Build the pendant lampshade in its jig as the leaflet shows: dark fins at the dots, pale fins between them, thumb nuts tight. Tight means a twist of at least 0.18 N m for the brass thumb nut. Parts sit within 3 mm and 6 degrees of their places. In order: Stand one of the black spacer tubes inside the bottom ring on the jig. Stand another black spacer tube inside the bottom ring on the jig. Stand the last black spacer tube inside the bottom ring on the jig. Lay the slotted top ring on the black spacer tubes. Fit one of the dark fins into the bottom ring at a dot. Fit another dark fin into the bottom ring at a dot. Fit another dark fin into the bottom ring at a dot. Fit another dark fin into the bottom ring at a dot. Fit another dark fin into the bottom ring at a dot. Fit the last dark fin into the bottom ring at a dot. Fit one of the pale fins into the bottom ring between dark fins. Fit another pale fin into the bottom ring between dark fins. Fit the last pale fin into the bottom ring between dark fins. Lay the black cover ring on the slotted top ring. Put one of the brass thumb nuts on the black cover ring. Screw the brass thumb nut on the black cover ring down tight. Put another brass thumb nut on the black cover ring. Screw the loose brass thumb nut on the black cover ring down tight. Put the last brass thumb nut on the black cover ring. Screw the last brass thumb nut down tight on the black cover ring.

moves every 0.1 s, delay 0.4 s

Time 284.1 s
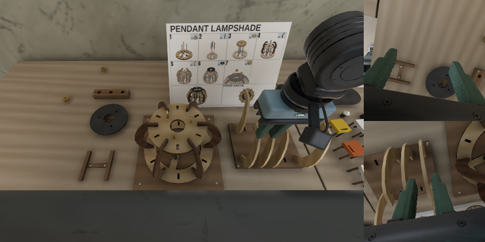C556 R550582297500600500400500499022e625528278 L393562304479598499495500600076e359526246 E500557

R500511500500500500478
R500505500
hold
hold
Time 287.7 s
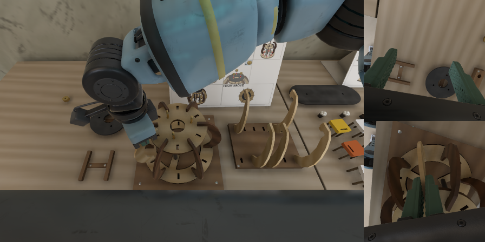C556 R477591297500600500450500586005e550511300 L393562305479598499495500600076e359526246 E500557

R502501499
R501502499
R500504499
R500505500
R500505500
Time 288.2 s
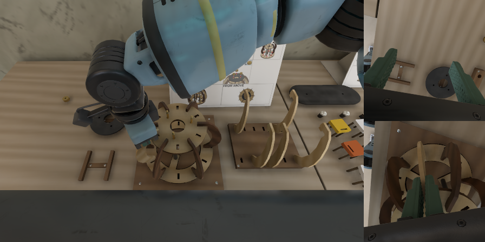C556 R477591297500600500450500586005e550511300 L393562305479598499495500600076e359526246 E500557

R500505500e498498499
R500505500e498498499
R500504500e500500500
Re498501500
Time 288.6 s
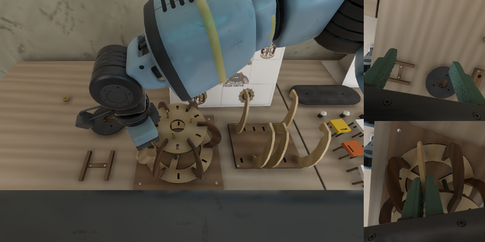C556 R477593297500600500450500586005e550512301 L393562305479598499495500600076e359526246 E500557

R500500500
hold
hold
hold
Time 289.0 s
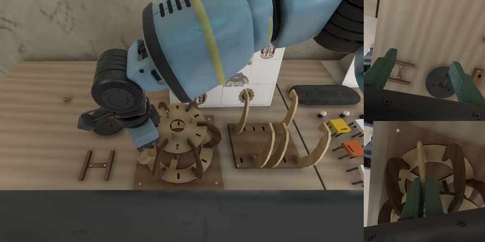C556 R477594297500600500450500586005e549511300 L393562305479598499495500600076e359526246 E500557

hold
hold
R500500500500500500514
hold
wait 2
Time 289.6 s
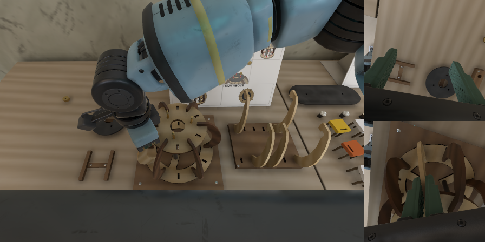C556 R477594297500600500450500586005e549511300 L393562305479598499495500600076e359526246 E500557

hold
R500493500
R500483500
R503469501500502500500
R508458503500507500503
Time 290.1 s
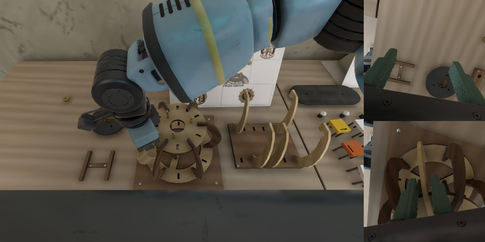C556 R477594297500600500450500586019e549511300 L393562305479598499495500600076e359526246 E500557

R525467510500522500500e528476493
R543486519500538500500e540481494
R553497523500547500500e548485493
R555500523499549500500e547488491
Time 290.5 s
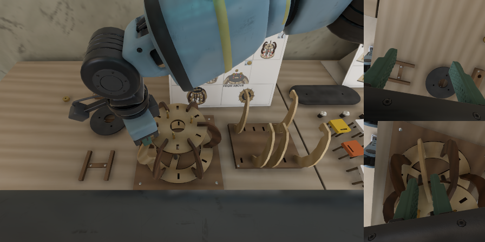C556 R479581297500600501454500589021e553505299 L393562305479598499495500600076e359526246 E500557

R555500523499549500500e545490489
R555500524500550500500e544491486
R554500523500549500500
R555500523499549500500e544507488
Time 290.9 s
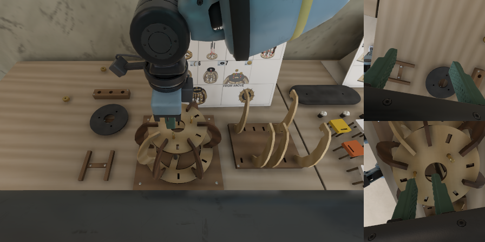C556 R500577306500600500518500598022e572498295 L393562304479598499495500600076e359526246 E500557

R554499524500549499500e543511488
R554501523500548499500e541514487
R548505521500538500500
R540511517500525500500e527518492
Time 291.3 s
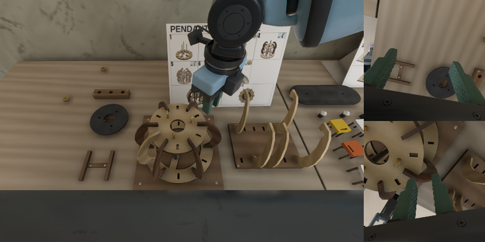C556 R525577317499600500581501559022e593497290 L393562305479598499495500600076e359526246 E500557

R528512512500513499500e519520497
R515509507e510513499
R506505503e504504499
hold
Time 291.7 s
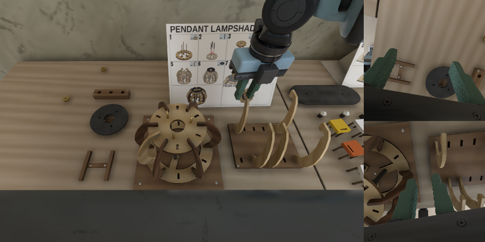C556 R546580326499600500600501505022e608504285 L393562305479598499495500600076e359526246 E500557

R500500500500500500500
hold
hold
R500505499
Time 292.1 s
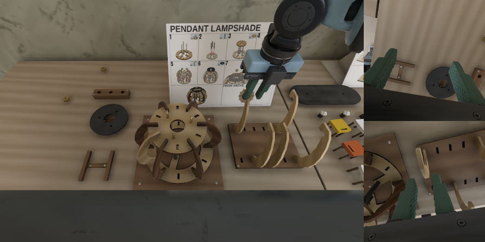C556 R550582328500600500600500501022e611507284 L393562305479598499495500600076e359526246 E500557

R499512499500501500500
R499519499
R500522500
R500519500
R500512500500500500478
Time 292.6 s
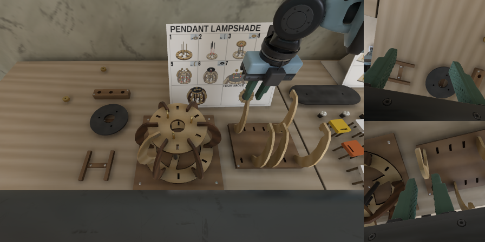C556 R550585327500600500600500501022e611509285 L393562305479598499495500600076e359526246 E500557

R500506500e499500501
Re498496500
hold
R500499500
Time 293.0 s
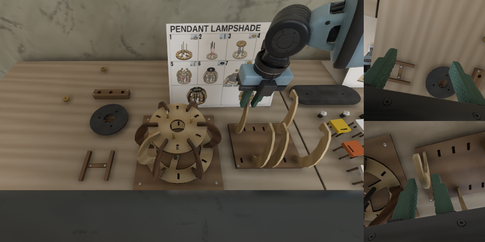C556 R550593327500600500600500500015e610512287 L393562305479598499495500600076e359526246 E500557

R500493500
R499484500
R494478502500490500500
R487475506500476500500
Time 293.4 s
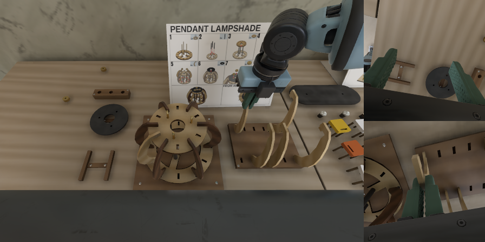C556 R550593327500600500600500500005e610511287 L393562305479598499495500600076e359526246 E500557

R479479509500464500500
R474485511500457500500e480498512
R473489512500454500500e477498513
R473488513501453500500e478502513
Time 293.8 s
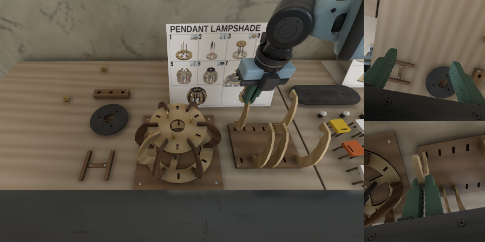C556 R547584329500600500598500517005e609509287 L393562305479598499495500600076e359526246 E500557

R473489512501452500500e477503513
R473490511501452500500e478505512
R472489512500452500500e475505512
R473489512500453500500e474504511
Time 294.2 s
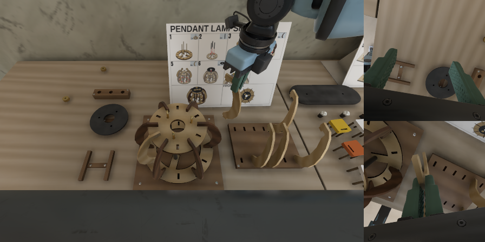C556 R535578334500600500565500576005e599509292 L393562305479598499495500600076e359526246 E500557

R473488512501453500500e474504510
R473489512501452500500e473504509
R473489512500452500500e472505508
R473489512500453500500e472504506
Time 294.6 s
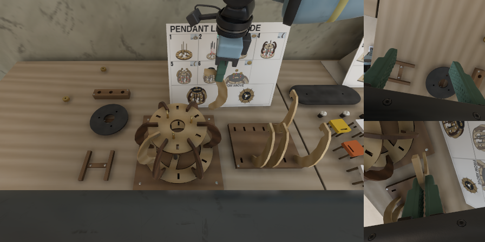C556 R523573339500600500498500600005e588511298 L393562304479598499495500600076e359526246 E500557

R473489512501452500500e470502505
R473490511501453500500e468504505
R473500504501454500500e475509504
R475513496500457500500e482511504
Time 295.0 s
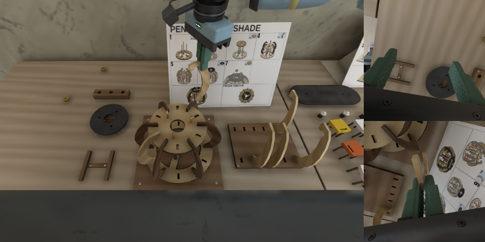C556 R511568344500600500432501573005e575513301 L393562305479598499495500600076e359526246 E500557

R483529484500470500500e496513503
R493542474501486500500e510517504
R499543472501496500500e515517503
R500537476e511514502
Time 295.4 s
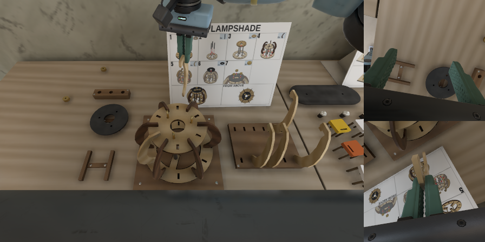C556 R500568346501600500401501513005e564516303 L393562305479598499495500600076e359526246 E500557

R500525484e507509501
R500515491e503507501
R500507496e502503500
hold
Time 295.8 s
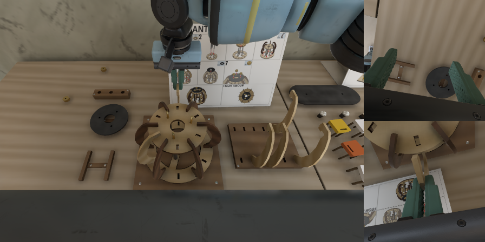C556 R498586335501600501400501500005e568523304 L393562305479598499495500600076e359526246 E500557

hold
hold
R499501501499499500500
R499502502499499499500
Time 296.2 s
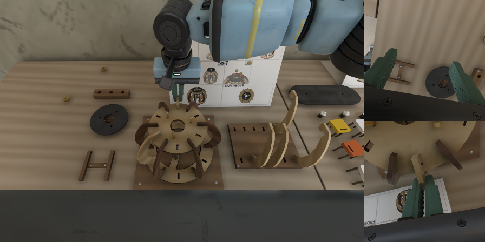C556 R498590332501600501400501500005e569525305 L393562305479598499495500600076e359526246 E500557

R499504501
R499505500
R500505500
R500505501
R500506500
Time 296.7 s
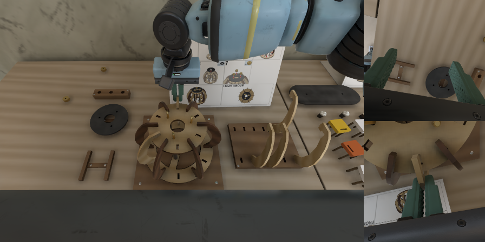C556 R497591333502600500400502500005e568526305 L393562305479598499495500600076e359526246 E500557

R500505500
R500503500
hold
hold
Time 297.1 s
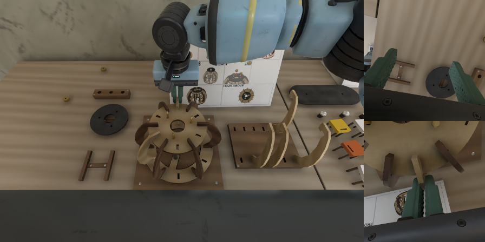C556 R497594333502600500400502500005e567527305 L393562305479598499495500600076e359526246 E500557

R500502500500500500514
hold
hold
hold
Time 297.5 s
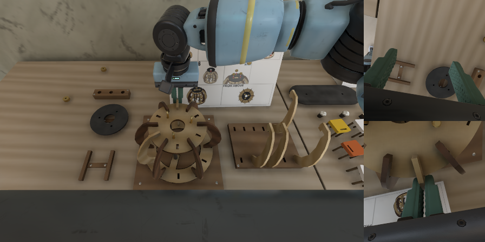C556 R497594333502600500400502500005e567527305 L393562305479598499495500600076e359526246 E500557

R500496500
R500488500
R502476499
R505463497e507478496
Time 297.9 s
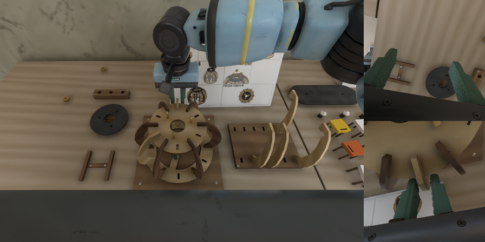C556 R497595333502600500400502500019e567528305 L393562305479598499495500600076e359526246 E500557

R515462492500500500503e517475494
R535476480e540483491
R552491471e558491487
R558498468500500501500e561497482
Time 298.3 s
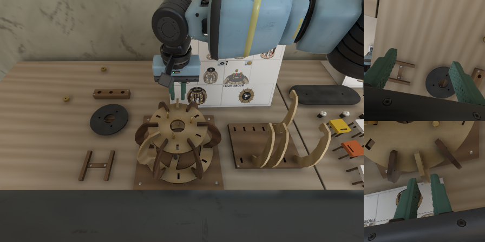C556 R498584332501600500400501500019e569522304 L393562305479598499495500600076e359526246 E500557

R558500467e562499476
R557500467499499500500e558501472
R557501467e556503467
R558500467e554504461
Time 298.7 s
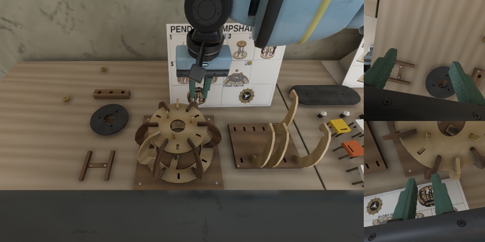C556 R518578321501600501400501500022e591517298 L393562305479598499495500600076e359526246 E500557

R554503469
R544509474
R533512481
R521510488
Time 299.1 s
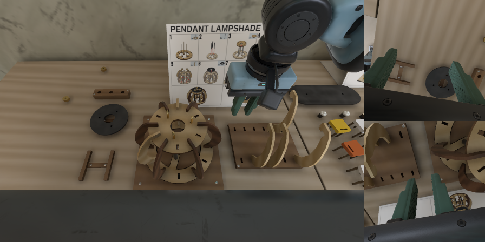C556 R543578307500600501400500499022e617518284 L393562305480598499495500600076e359526246 E500557

R511507494
R503504498500500500500
hold
R500500500
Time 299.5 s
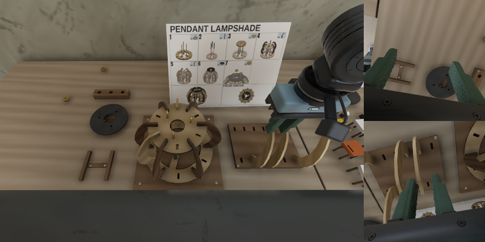C556 R558581298500600500400500499022e630523271 L393562305479598499495500600076e359526246 E500557

hold
R500502501
R500509502500501500500
R500516502
R500521501
R500521500e498506503
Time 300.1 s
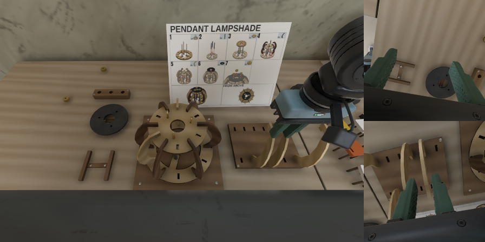C556 R559582298500600500400500499022e631524270 L393562305479598499495500600076e359526246 E500557

R500515500
R500508500500500500478
R500504500
hold
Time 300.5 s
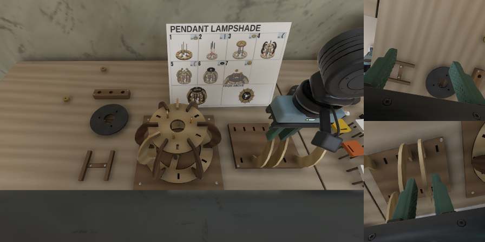C556 R559590298500600500400500500022e631527271 L393562305479598499495500600076e359526246 E500557

hold
R500497500
R500488500
R500475500
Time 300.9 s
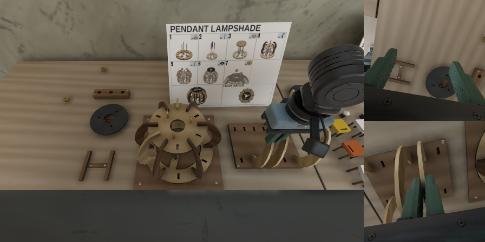C556 R559593298500600500400500500005e631528271 L393562305479598499495500600076e359526246 E500557

R500461500
R500448501e500477494
R500439501e497471494
R497435501500502500500
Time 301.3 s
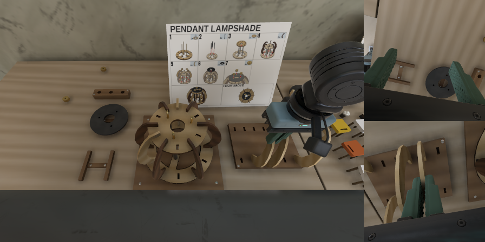C556 R559589298500600500400500500005e631526270 L393562305479598499495500600076e359526246 E500557

R489437503500508500500
R476446507499517500500e475466514
R457465512499530500500e461464525
R442484517499540499500e451467531
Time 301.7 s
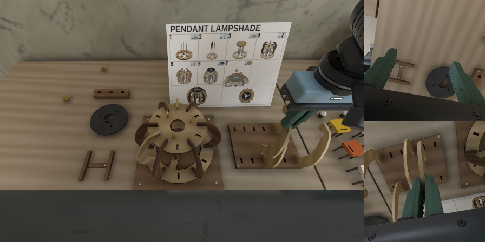C556 R559565298500600500400500500005e630514268 L393562305479598499495500600076e359526246 E500557

R436494519500544500500e443471530
R435497519500545500500e441474525
R435497518500545500500e438477520
R434498519501546500500e435480516
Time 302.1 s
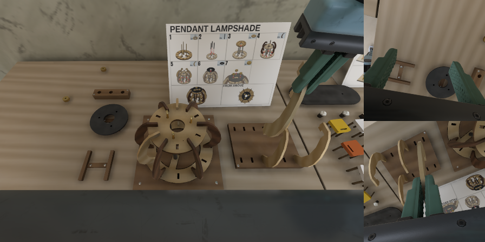C556 R545546302500600500406500534005e613500278 L393562305479598499495500600076e359526246 E500557

R434499520501546500500e436491515
R434498520501546501500e435499513
R436499519500545501500e434501507
R439504518500543500500e434503501
